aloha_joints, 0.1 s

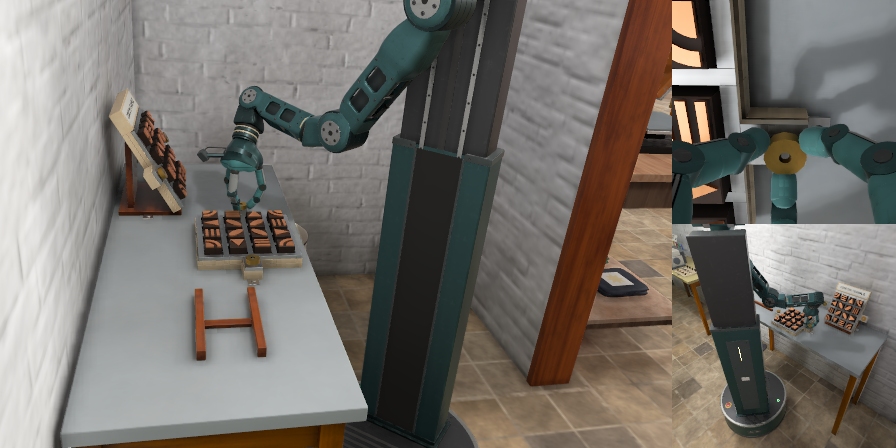R joints 99 27 71 39 -110 78, 81 -431 49, 0 0 -100, -97 -23 0, 25, tips 0 -20 153, 18 10 154, -18 11 153. Torso joints 733. Base. Camera 1215 411 637, -81 -41 -41, -49 87 9
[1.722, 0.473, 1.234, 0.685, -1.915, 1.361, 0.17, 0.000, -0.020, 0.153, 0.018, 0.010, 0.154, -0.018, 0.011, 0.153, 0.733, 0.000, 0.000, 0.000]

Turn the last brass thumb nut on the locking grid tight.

[1.736, 0.391, 1.367, 0.706, -1.730, 1.669, 0.06, 0.000, -0.013, 0.149, 0.009, 0.005, 0.148, -0.009, 0.005, 0.148, 0.732, 0.000, 0.000, 0.000]
